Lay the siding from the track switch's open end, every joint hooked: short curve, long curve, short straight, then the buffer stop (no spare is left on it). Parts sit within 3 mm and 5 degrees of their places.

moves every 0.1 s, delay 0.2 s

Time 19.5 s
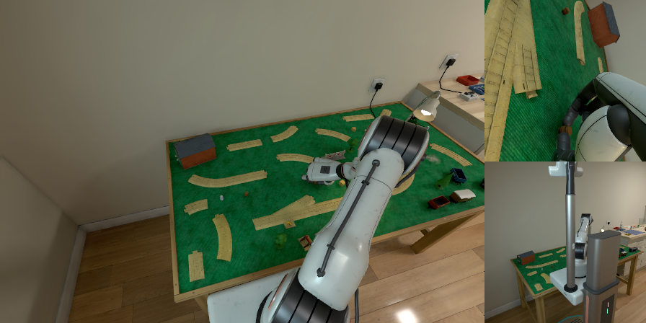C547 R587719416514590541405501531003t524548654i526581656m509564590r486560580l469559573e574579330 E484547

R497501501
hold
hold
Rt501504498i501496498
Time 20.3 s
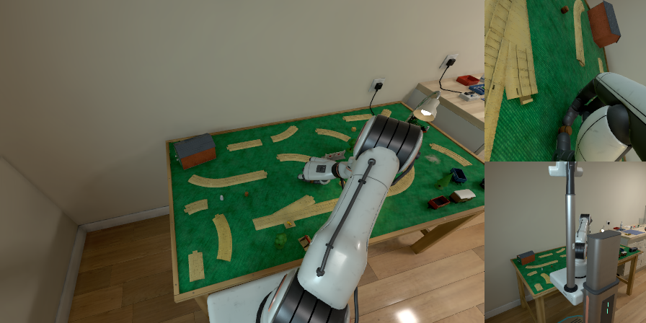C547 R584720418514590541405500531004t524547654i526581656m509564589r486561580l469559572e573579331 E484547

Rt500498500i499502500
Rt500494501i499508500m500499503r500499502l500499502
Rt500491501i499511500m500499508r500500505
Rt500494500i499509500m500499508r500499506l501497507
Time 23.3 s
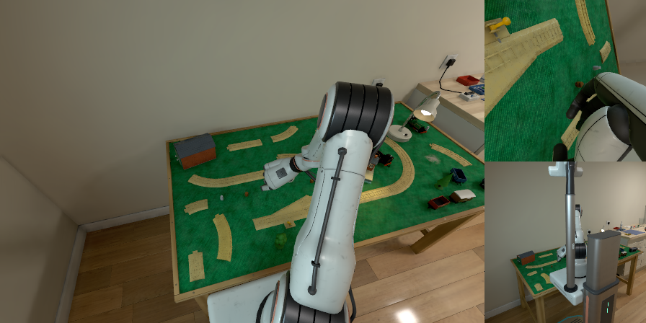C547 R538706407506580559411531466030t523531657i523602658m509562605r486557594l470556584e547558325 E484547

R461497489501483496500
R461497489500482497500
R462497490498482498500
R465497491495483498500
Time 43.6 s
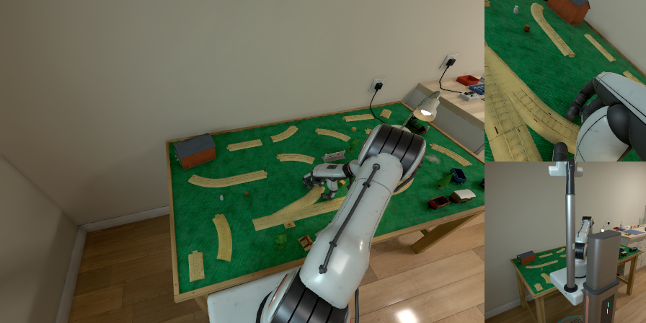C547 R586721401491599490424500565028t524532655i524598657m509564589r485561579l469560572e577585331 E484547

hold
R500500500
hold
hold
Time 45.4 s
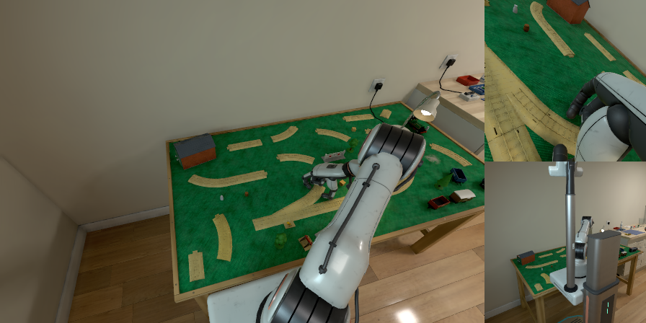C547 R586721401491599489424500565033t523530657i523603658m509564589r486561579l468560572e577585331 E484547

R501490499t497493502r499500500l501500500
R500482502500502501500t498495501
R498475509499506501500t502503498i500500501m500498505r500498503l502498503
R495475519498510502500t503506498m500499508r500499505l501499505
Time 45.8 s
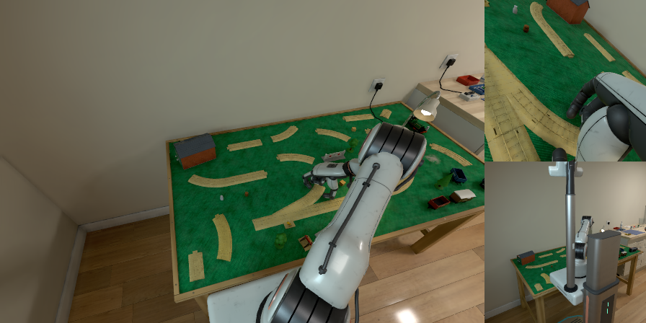C547 R586719401491599489424501565039t520524659i523603658m509564589r486561580l468560572e577583331 E484547

R492480528497514503500t503506498m500499508r500495507l501498506
R491485533497517504500t501504499m500500509r500498508l502496505
R491489535497517504500m499499508r500499507l501497505
R491491536498517504500m499499506r500501505l501498504
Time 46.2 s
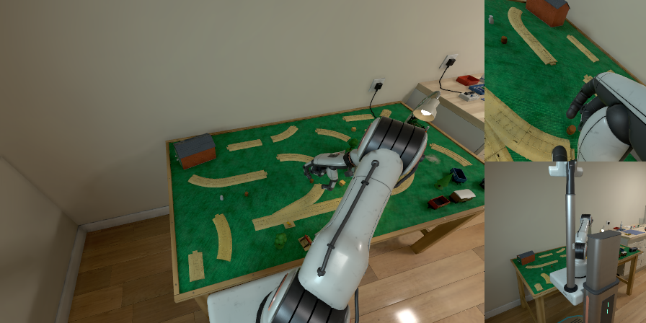C547 R585710409487598488434501575033t523528657i523603659m509563596r486559585l469558577e574580331 E484547

R490493536499518504500m500500503r500500503
R490494536499518504500r500500502l501500502
R490495536500518504500m500500501r500500502l500501502
R490495536500518505500
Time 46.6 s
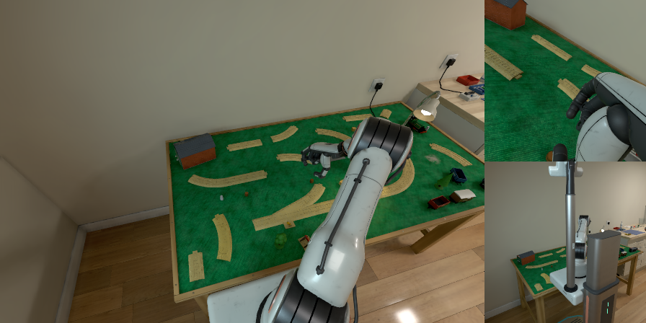C547 R580706425477597488456501590031t523530657i523603659m509562604r486557592l470555583e571583334 E484547

R490496535500518505500
R491498535501517504500
R491500535501518504500
R491506532501517504500
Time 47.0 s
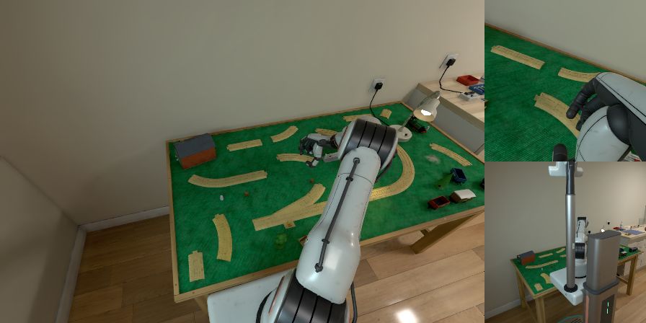C547 R576704441467594492481501598031t523530657i523603659m509562605r486557594l469555585e568587338 E484547

R492513529501516504500
R494519521502513503500
R497520509
R499514501
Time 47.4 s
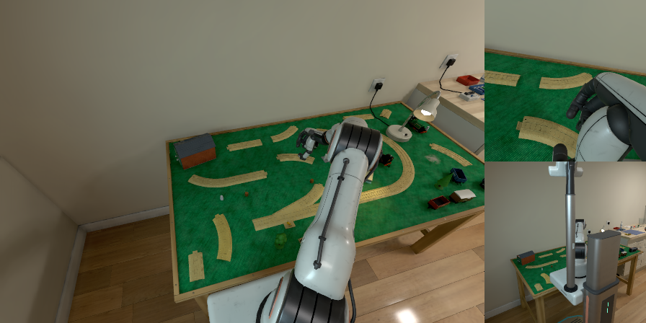C547 R572707456460592501506502600031t523530657i523603659m509562605r486557594l469556585e564593343 E484547

R500506499501501499500
hold
hold
hold
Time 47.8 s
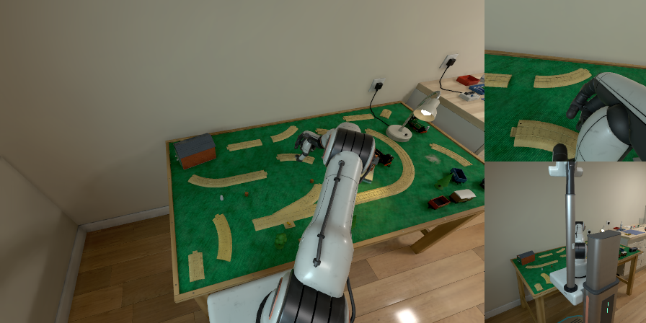C547 R571713459459591505512500599031t523530657i523603659m509562605r486557594l469556585e564597344 E484547

R499507500
R498514500
R498516499
R499512500
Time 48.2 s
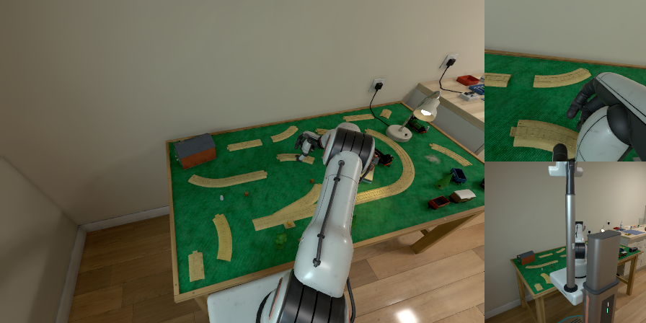C547 R571714459460591505512500599031t523530657i523603659m509562605r486557594l469556585e564598345 E484547

R499510499
R499508499
R500506499
Rt499501501
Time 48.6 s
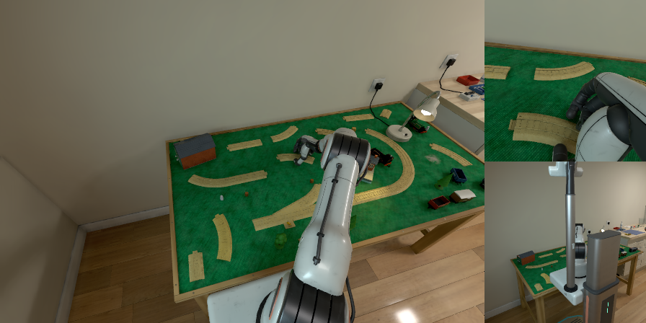C547 R570721459459591505512500599031t523530656i523602658m509562605r486557594l469556585e564603346 E484547

R499505498500501500500i499501500
hold
Rt498502502
Rt499505499i500498499
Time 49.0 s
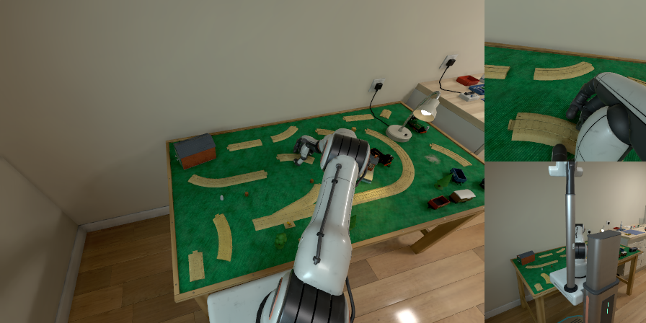C547 R571721460460591505512500599031t524529656i524602658m509562605r486557594l469556585e564603346 E484547

Rt500506499i501495499
hold
hold
Rt499499501i500499500
Rt499503500i500496498m500500499r500500498l501500499
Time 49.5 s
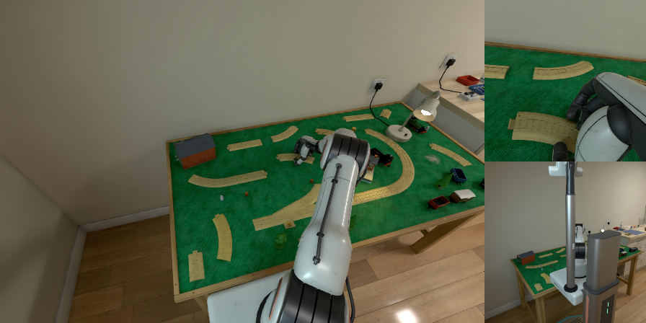C547 R571721460460591505513500599027t524533655i524599657m509562605r486557594l469556585e564603346 E484547

Rt499506499i501493497m500500495r500500496l501501496
Rt499509499i501491497r500500496
Rm500500495r500500496l501501496
Rt500510497i502489497m500500496r500500496l501501497
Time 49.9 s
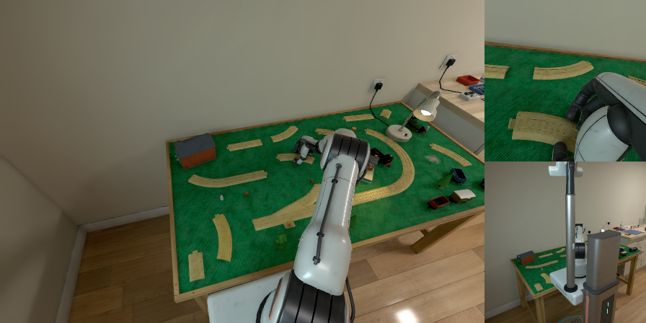C547 R571721460460591505513500599027t524532655i524599656m509562602r486557591l470556582e564603346 E484547

Rm501500496r500500496l501501497
Rm501500496r500501496l500501497
Rm500500496r500501496l500500497
Ri501490497m500500496r499501496l500501497
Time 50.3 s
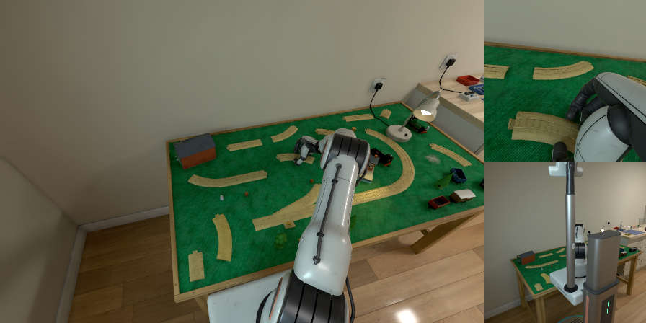C547 R571721460460591505513500599027t525532655i524598656m509562597r486557587l470557578e564603346 E484547

R496501498m500500496r499501496l500501497
R494499497
R491499496m500501497r500502498l500501498
R489500496
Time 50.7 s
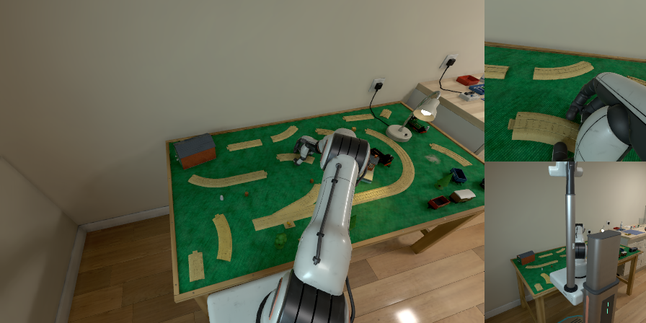C547 R570721459460591505513500599027t524532655i524598657m509562592r486559582l469559574e564603346 E484547

R489500496
R488500496m500501499r499501499
R488499496
R490499496
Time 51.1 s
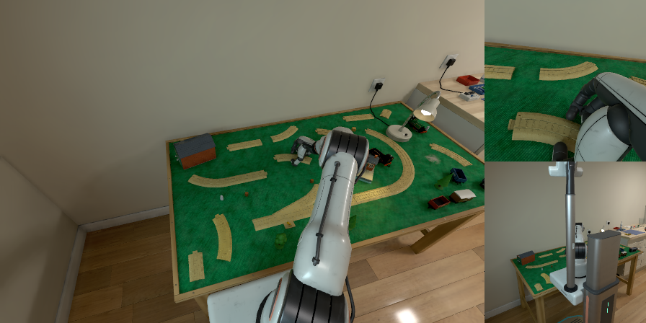C547 R566721458460591506513500599028t524532655i524598657m509563589r486560580l469560573e562600346 E484547

R494499497
hold
hold
hold
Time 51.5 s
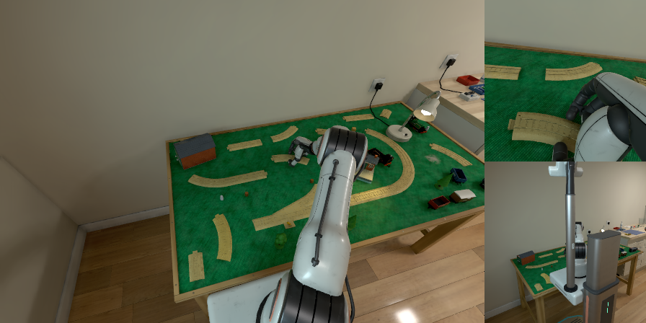C547 R563721457460591505513500599028t524532655i524598657m509564589r485561580l469560573e561598346 E484547

Rt500505499i501495499
Rt500500499i500499500
Rt500499500i500501500
Rt500498500i500502500
Rt500497501i500503500
Rt498496503i499504501
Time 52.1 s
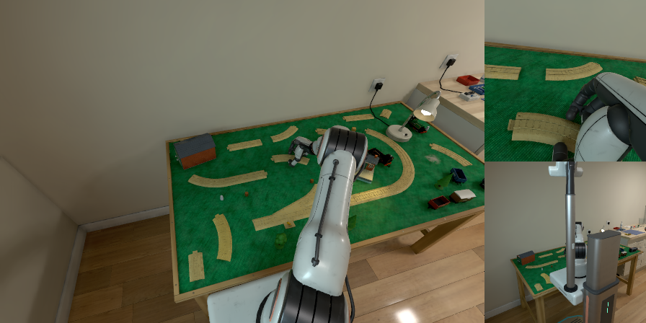C547 R563721457460591505513500599029t524531655i524598657m509564589r485561580l469560573e561598346 E484547

Rt498496504i499504502
Rt497497503i499502501
hold
Rt497496502r501500500l499500500
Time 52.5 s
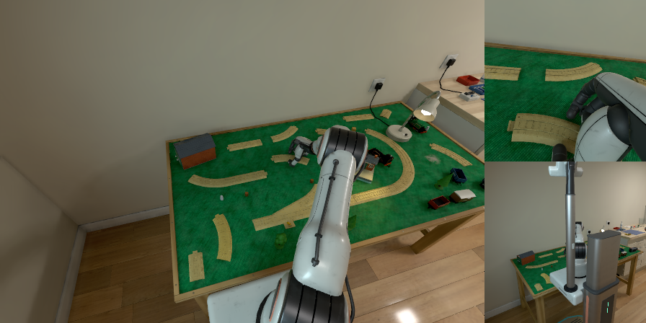C547 R563721457460591505513500599033t524530657i523603658m509564589r485561580l469560573e561598346 E484547

hold
Rt497495502
Rt498495502
R500498498t498494502r499500500l501500500
R501490499500500500500t499494502
R501483499
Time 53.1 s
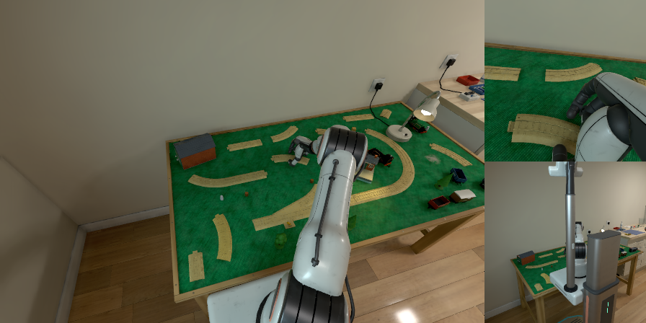C547 R563720458460591505513500599033t523530658i523603658m509564589r486560580l468560573e561598346 E484547

R501479499t501502499i500500501m500499505r500498503l501498503
R495480492500496499500t501505498m500498510r500499505l501499505
R485482481500490499500t501506498m500498512r500499505l501497507
R477485471500486498500m500499510r500498509l501499503
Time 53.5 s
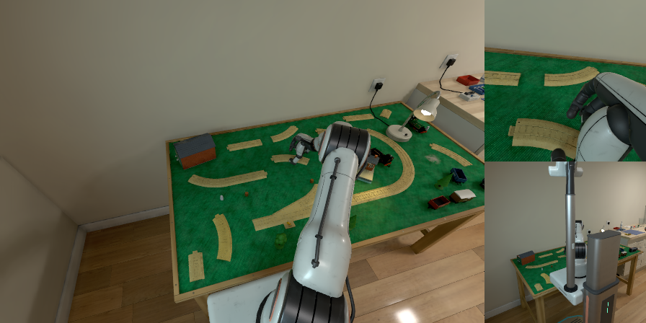C547 R564715457460591505513500599038t522525659i523603658m509563590r486560581l468559573e560594345 E484547

R473489466500483498500m500500506l502497505
R471493463500482498500m500500504r500499507l501498504
R470495462499481498500r500500503
R470495462499481498500l500500502
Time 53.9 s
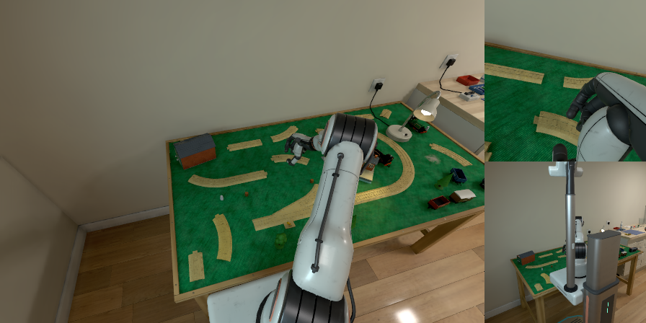C547 R556709446462593498494499600031t523530657i523603659m509561603r486557590l469556580e558584341 E484547

R470496463500481498500l501501502
R471497462500481498500
R471497462500481499500
R470497462500481499500
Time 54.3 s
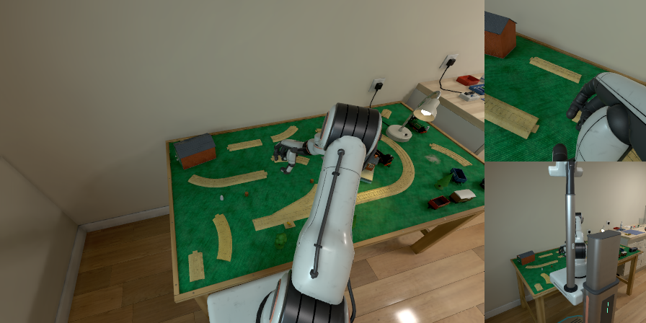C547 R543707430468594490467499595031t523530657i523603659m509561605r486557593l470555584e555575337 E484547

R470497462500481498500
R471497463500481498500
R470497462501481499500
R470497462501481499500
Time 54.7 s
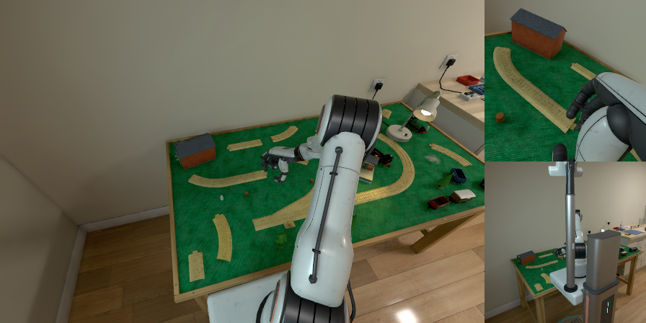C547 R531706413475595483443500582031t523530657i523603659m509561605r486557593l470556585e550568334 E484547

R470497462501481499500
R471497462501481499500
R471498462501482499500
R471497462501482499500
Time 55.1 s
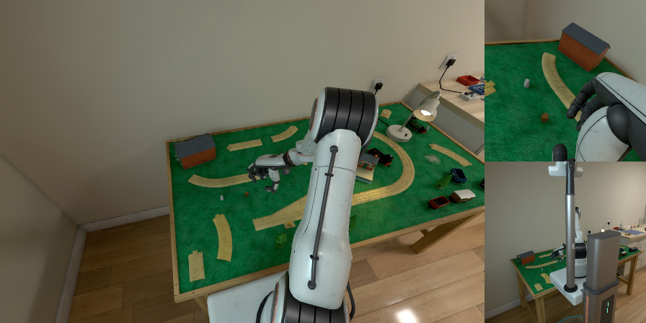C547 R519705397484597480422500563031t523530657i523603659m509561605r486557593l470556585e545563331 E484547

R471497461501481499500
R471497461501481500500
R471497462502482500500
R471498463502482500500
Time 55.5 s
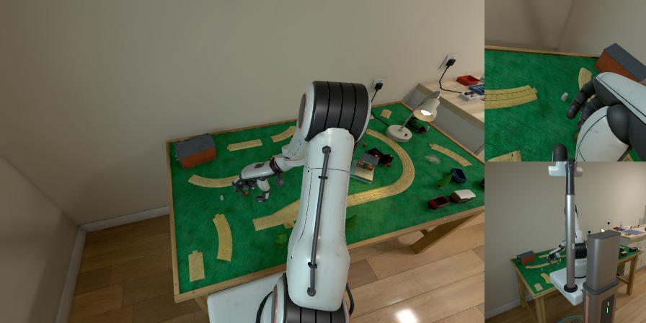C547 R507704381492597479408501539031t523530657i523603659m509561605r486557593l470556585e538557327 E484547

R471499462502482500500
R472501462502482500500
R472503463501482501500
R474508465501482501500
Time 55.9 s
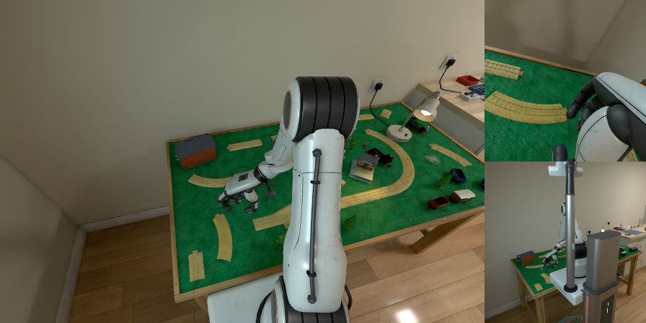C547 R495703364498598482401501513031t523530657i523603659m509561605r486557593l470556585e530553322 E484547

R477516469502483501500
R484521478501488501500
R492521489500495501500
R499515498500499501500
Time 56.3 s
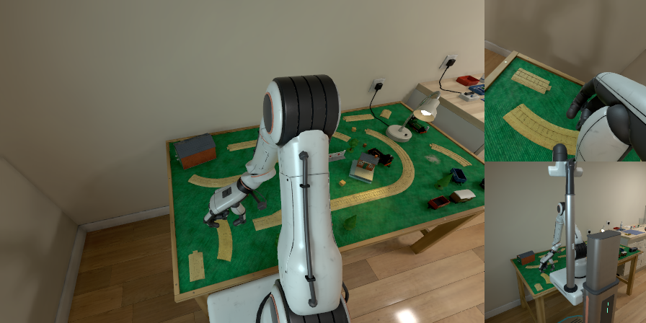C547 R484707350503599485401501486031t523530657i523603659m509561605r486557593l470556585e522553322 E484547

hold
R501501500500500501500
hold
hold
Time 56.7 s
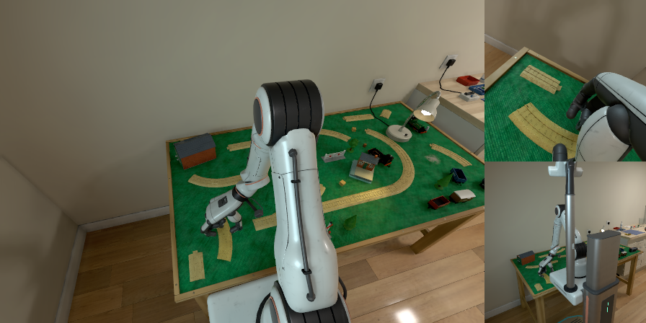C547 R482714347503599485402501481031t523530657i523603659m509561605r486557593l470556585e519557326 E484547

hold
hold
R501499499
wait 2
R503506499500501500500
R505513498
R504514498500501500500
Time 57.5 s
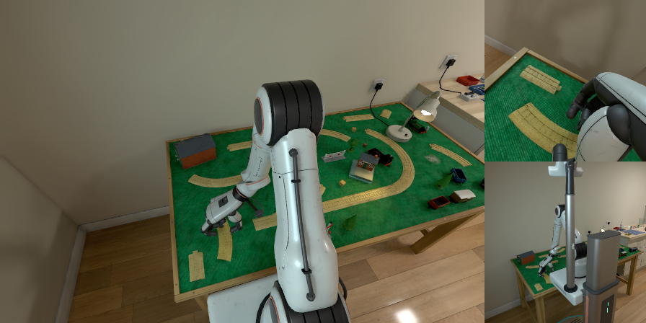C547 R482714347503599485402500481031t523530657i523603659m509561605r486557593l470556585e520557326 E484547

R502511499
R501509499
R500508500
R500505500
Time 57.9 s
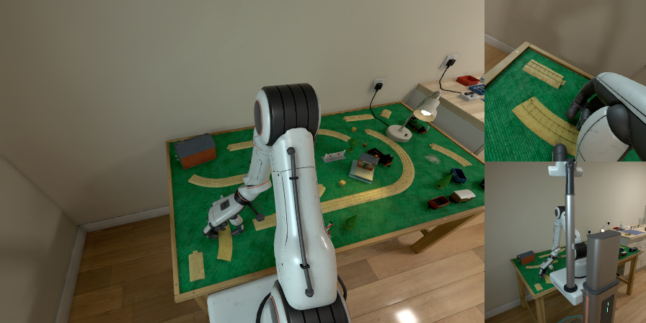C547 R483719347503599485402500482031t523530657i523603659m509561605r486557593l470556585e520561330 E484547

hold
Rt499501501
hold
Rt499504499i500497498
Rt500506498i501495498
hold
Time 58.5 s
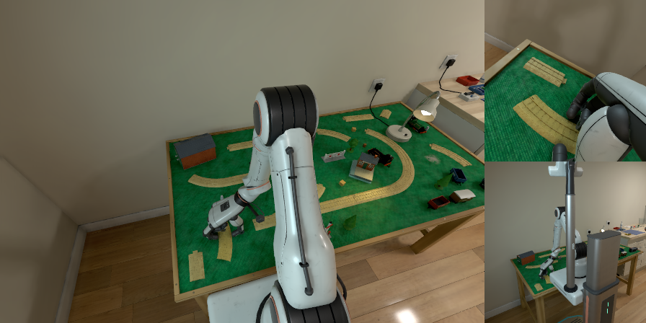C547 R483721347503599485402500482031t524530656i523603658m509561605r486557593l470556585e519561331 E484547

Ri500499500
R500502499t499500502i500499500
Rt499503501i500495499m500500498r500500498l500500498
Rt500507500i501492498m500499495r500500496l501500496
Rt500509499i501491497r500500496
Rt501510497i502489497m500500495r500500496l501501496
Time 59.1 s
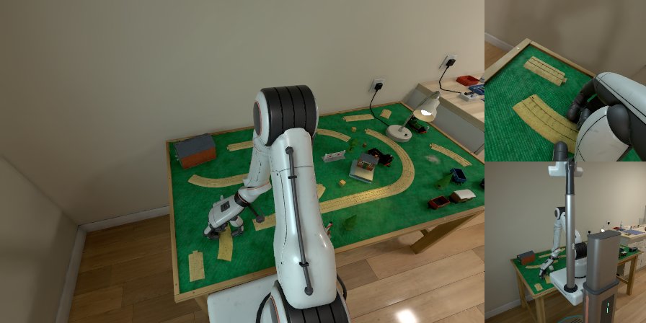C547 R483721347503599485402500482027t524533655i524599656m509561605r486557593l470556584e519562331 E484547

Rt500510497m500500495r500500496l501501496
Rr500501496
Rm500500496r500501496l500501497
Ri501490497m500500496r500501496l500501497
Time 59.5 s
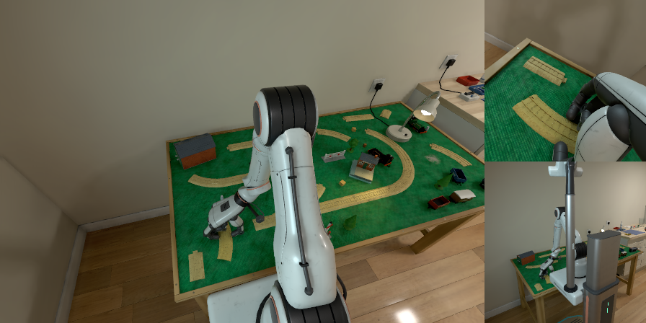C547 R483721347503599485402500482027t524532655i524599656m509561598r486557588l470556579e519562331 E484547

hold
R501500499m500501496r499501497l500501497
R502497500
R502495500m500502498r499502498l500501498
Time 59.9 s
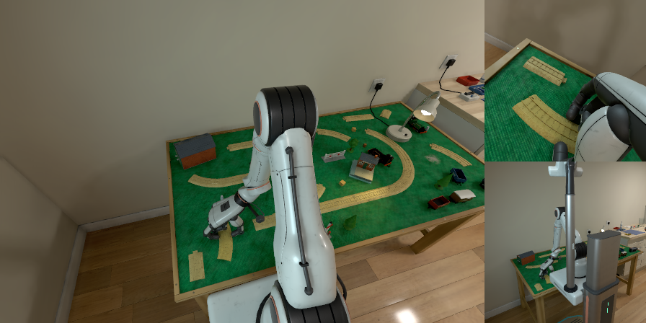C547 R483721347503599485402500482027t524532654i524599656m509561593r486558583l470558575e519562331 E484547

R501493500m500502498r500502498l500501499
R501492499
R500490500r500502499
R499482507500502500500
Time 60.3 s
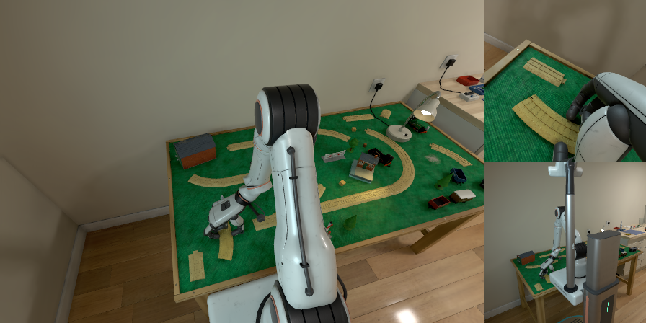C547 R484720347503599485402500482027t524532655i523599657m509563590r486559580l469559573e520561330 E484547

R496474515500504500500
R493472527500507500500
R491475536500508500500
R490480539499509500500
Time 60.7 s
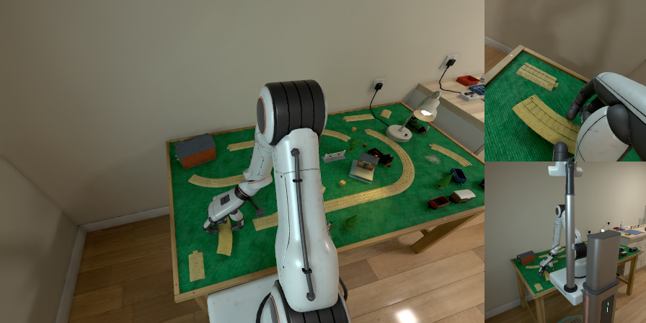C547 R483712351502599485401500485028t524532655i523599657m509564589r486561580l469559572e521556325 E484547

R490484537500508500500
R493490528500506500500
R496494518501505501500
R498497508
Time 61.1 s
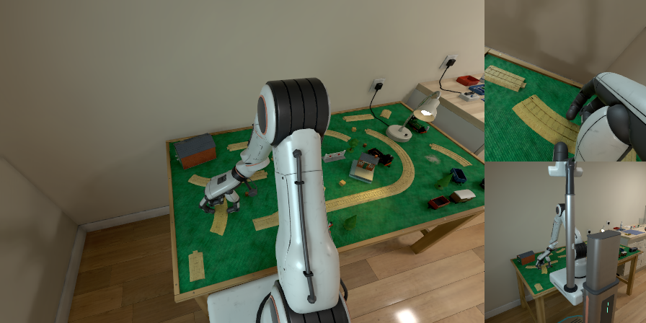C547 R478703367501599485400500497028t524532655i523599657m509564589r486561580l469559572e521555324 E484547

R500498502
hold
hold
hold
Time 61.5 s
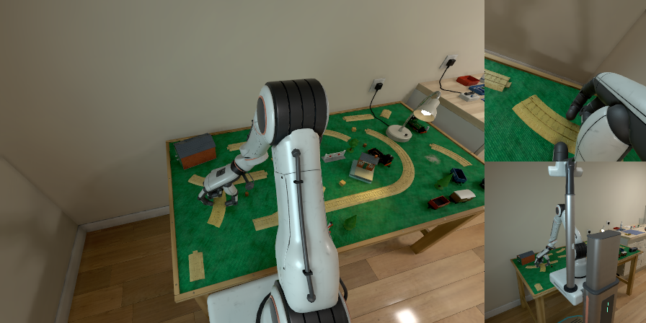C547 R477702372499599485400500502028t523532655i523599657m509564589r486561580l469559572e521556325 E484547

B501496500
B502490500
B504482500
B506474500
B507467500
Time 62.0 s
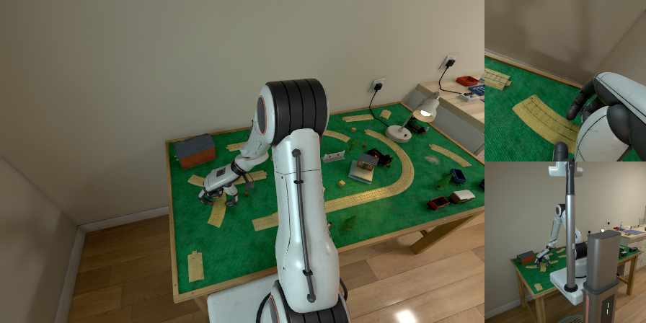C547 R477702372500599485400500502028t523532655i523599657m509564589r486561580l469559572e521556325 E484547

B508460500
B509455500
B511450500
B512445500
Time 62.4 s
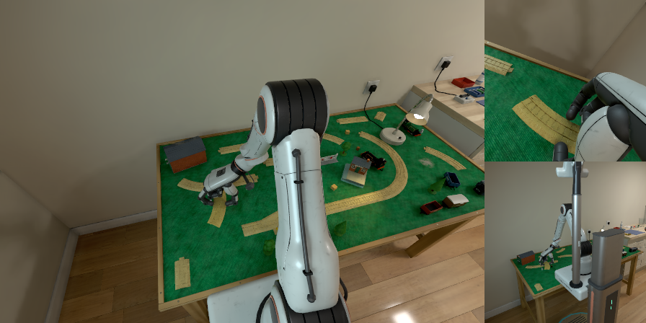C547 R477702372500599485400500502028t523532655i523599657m509564589r486561580l469559572e521556325 E484547

B513440500
B513437500
B514434500
B514432500
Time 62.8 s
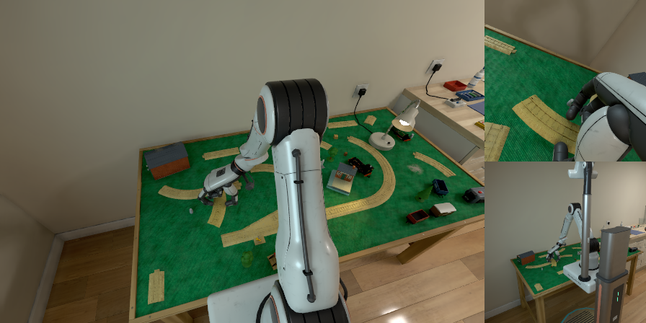C547 R477702372500599485400500502028t523532655i523599657m509564589r486561580l469559572e521556325 E484547

B515431499
B515431499
B515432500
B514432500
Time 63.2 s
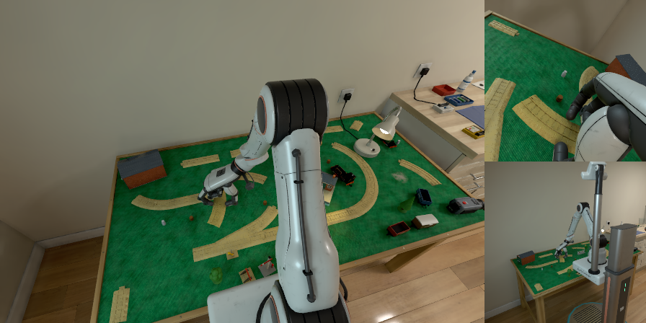C547 R477702372499599485400500502028t523532655i523599657m509564589r486561580l469559572e521556325 E484547

B514434500
B513437500
B513441500
B512446500
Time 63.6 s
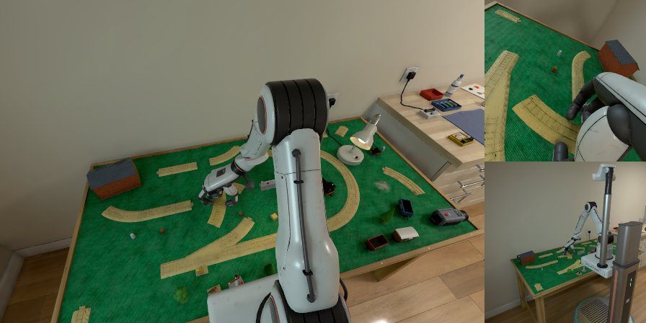C547 R477702372499599485400500502028t523532655i523599657m509564589r486561580l469559572e521556325 E484547

B511451500
B509456500
R500499499500500499500 B507462500
R500499499 B506469500
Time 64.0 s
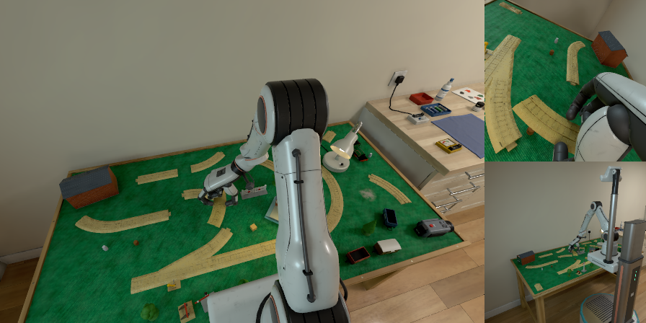C547 R477702372499599485400499502028t523532655i523599657m509564589r486561580l469559572e520556325 E484547

B505477499
B504484499
B502491500
hold
